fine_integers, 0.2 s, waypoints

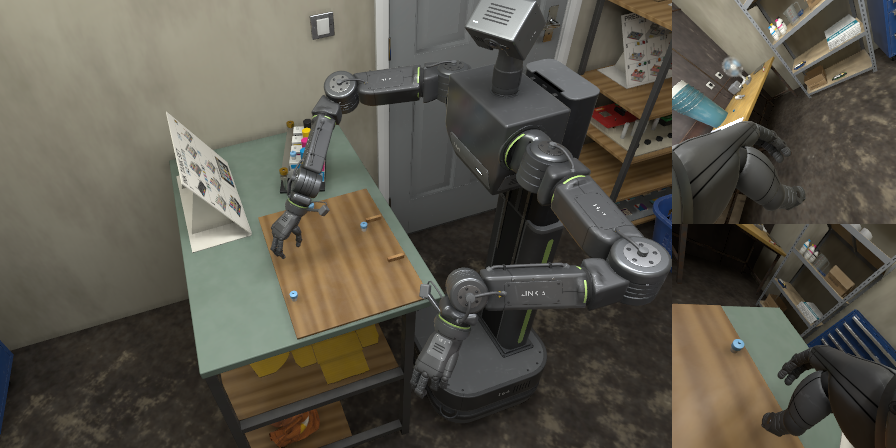R 619 -78 96, -1 0 -100, 93 37 -1, 44, tips 13 11 105, 20 68 106, 6 67 106, -8 34 56, -18 33 50. L 472 488 230, 0 0 -100, -82 -57 0, 39, tips 13 -13 105, 20 -65 106, 6 -65 105, -9 -34 56, -18 -33 50. Base. Camera 733 930 1127, -18 -70 -69, -95 31 -7
61851,-7769,9598,-17639,-25899,29,4387,1262,1101,10459,1990,6752,10553,565,6744,10565,-828,3373,5551,-1809,3291,5028,47166,48805,23006,-27790,14600,19,3920,1313,-1331,10456,1977,-6505,10581,570,-6517,10525,-866,-3351,5582,-1763,-3309,4992,0,0,0

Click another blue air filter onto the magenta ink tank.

63930,-711,8319,-18708,-25277,-21,4434,1267,1108,10461,1988,6758,10551,563,6749,10561,-829,3379,5497,-1789,3294,5037,47166,48808,23013,-27789,14607,14,3948,1315,-1338,10457,1979,-6491,10580,578,-6589,10537,-872,-3343,5573,-1801,-3319,4917,-11,0,2
